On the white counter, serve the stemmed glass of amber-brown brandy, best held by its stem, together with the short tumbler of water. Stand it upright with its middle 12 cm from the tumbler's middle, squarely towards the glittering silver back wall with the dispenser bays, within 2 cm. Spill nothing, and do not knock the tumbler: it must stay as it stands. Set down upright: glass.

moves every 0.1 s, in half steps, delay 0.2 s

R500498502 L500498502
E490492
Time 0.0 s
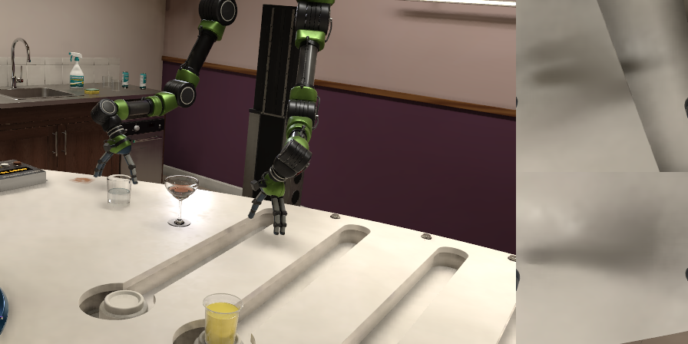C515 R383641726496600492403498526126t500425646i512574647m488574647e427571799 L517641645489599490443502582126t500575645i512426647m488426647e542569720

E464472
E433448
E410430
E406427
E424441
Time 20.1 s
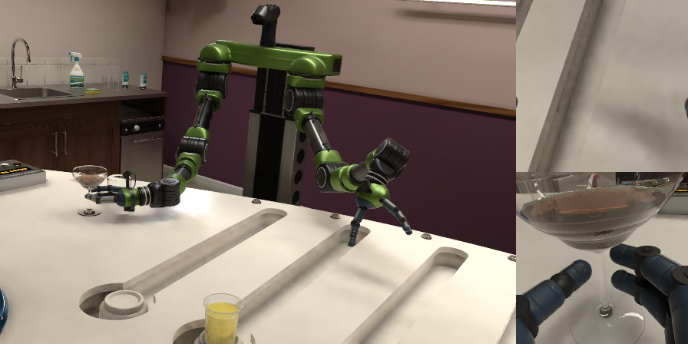C515 R382637659401508513513500599018t500481646i512517647m488516647e448617754 L588620583509567426417546531126t500575645i512426647m488426647e573613692

hold
R505496504499500498500
R511496502501500497500
R526494502499500496500
R537492501499498496500
R550488499500498493500
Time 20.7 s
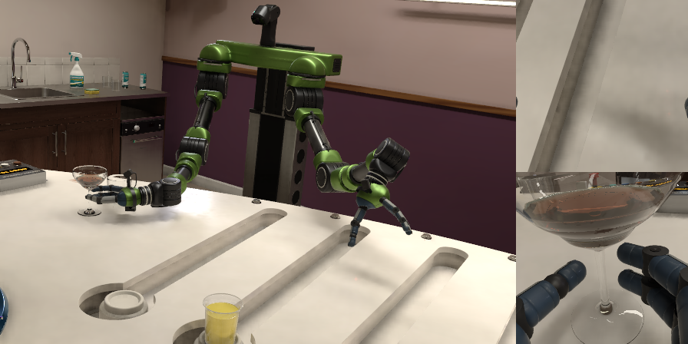C515 R383637658401509513513500599024t500479646i512520647m488520647e449617754 L588620583509567426417546531126t500575645i512426647m488426647e573613692

R564484497499496488500
R574476495499496484500
R580468496498494480500
R574458495497492478500
R565450496497490478500
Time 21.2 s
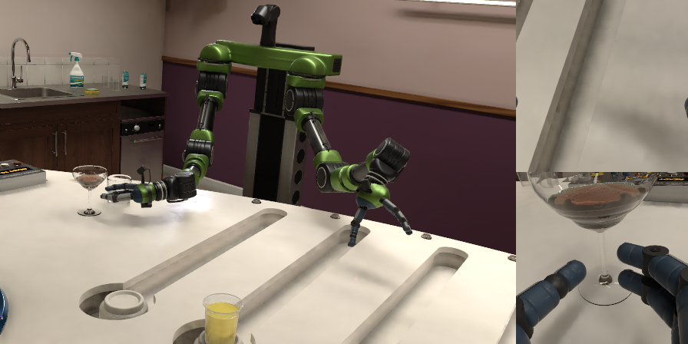C515 R397634657402518510510500599024t500479646i512520647m488520647e454619756 L588620583509567426417546531126t500575645i512426647m488426647e573613692

R552442498498492480500
R540438499499492481500
R527440501500494486500
R518448502500494490500
R511462502
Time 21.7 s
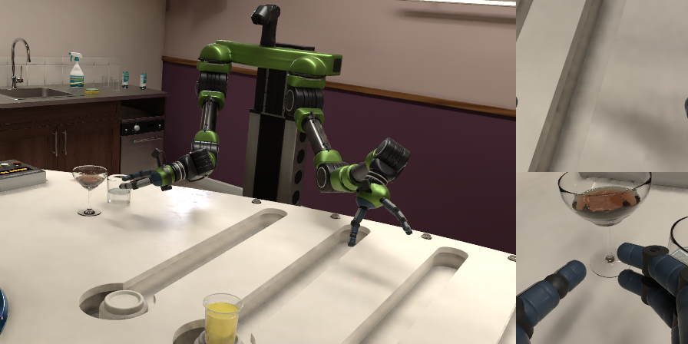C515 R409623655406533503503500600024t500479646i512520647m488520647e459621757 L588620583509567426417546531126t500575645i512426647m488426647e573613692

R507474503499498496500
hold
hold
hold
hold
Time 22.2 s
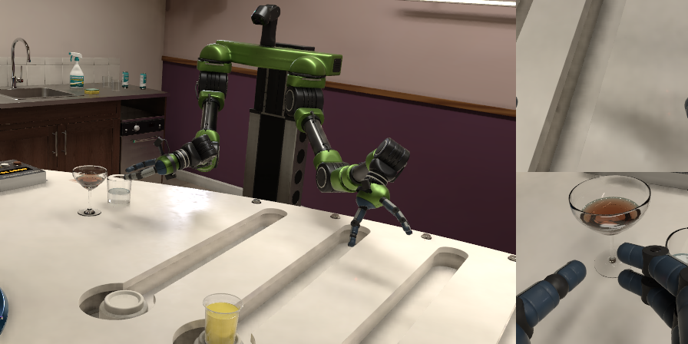C515 R412616655407537501501500600024t500479646i512520647m488520647e460619756 L588620583509567426417546531126t500575645i512426647m488426647e573613692

hold
hold
hold
hold
hold
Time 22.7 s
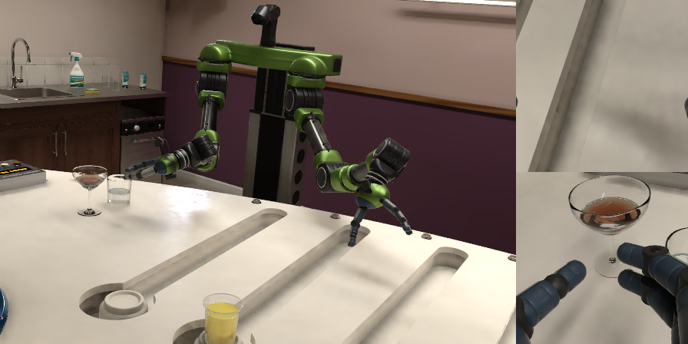C515 R412616655407537501501500600024t500479646i512520647m488520647e460619756 L588620583509567426417546531126t500575645i512426647m488426647e573613692

hold
hold
hold
hold
hold
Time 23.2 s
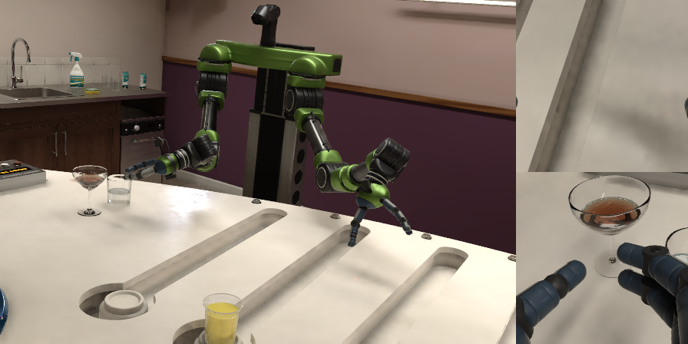C515 R412616655407537501501500600024t500479646i512520647m488520647e460619756 L588620583509567426417546531126t500575645i512426647m488426647e573613692

done
